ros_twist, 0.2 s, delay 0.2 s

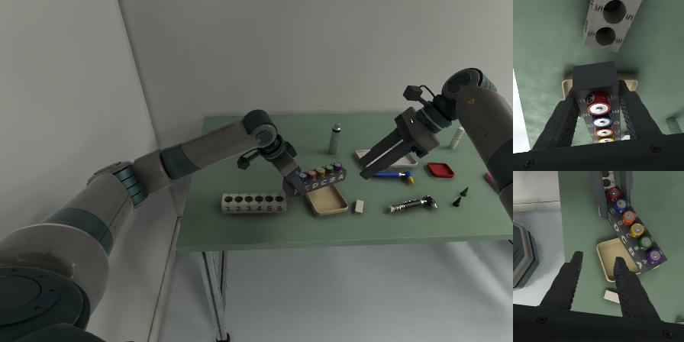R 739 114 209, -22 52 -83, 93 36 -1, 44. L 704 279 94, 42 -27 -87, 53 85 0, 50. Camera 130 50 635, 65 43 -63, 55 -84 0

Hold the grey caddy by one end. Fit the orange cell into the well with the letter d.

right_twist: {linear: {x: 0.000, y: 0.000, z: 0.000}, angular: {x: 0.00, y: 0.00, z: 0.00}}
right_gripper: {position: 0.044}
left_twist: {linear: {x: 0.042, y: 0.057, z: 0.001}, angular: {x: -0.01, y: -0.01, z: 0.67}}
left_gripper: {position: 0.040}
